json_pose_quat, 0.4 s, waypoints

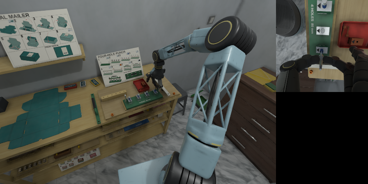R 726 -159 924, -4 2 -100, 99 15 -3, 7, tips 0 -18 158, 30 95 176, 0 12 160, -30 97 176. Camera 19 182 1636, 68 -18 -71, -25 -97 0
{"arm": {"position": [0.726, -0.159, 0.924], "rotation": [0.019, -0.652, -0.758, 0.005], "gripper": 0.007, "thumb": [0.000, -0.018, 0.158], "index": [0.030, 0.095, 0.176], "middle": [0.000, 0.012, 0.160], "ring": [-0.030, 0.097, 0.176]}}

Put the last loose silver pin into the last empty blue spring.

{"arm": {"position": [0.726, -0.159, 0.914], "rotation": [0.018, -0.652, -0.758, 0.005], "gripper": 0.000, "thumb": [0.000, -0.013, 0.156], "middle": [0.000, 0.003, 0.156], "ring": [-0.030, 0.096, 0.176]}}
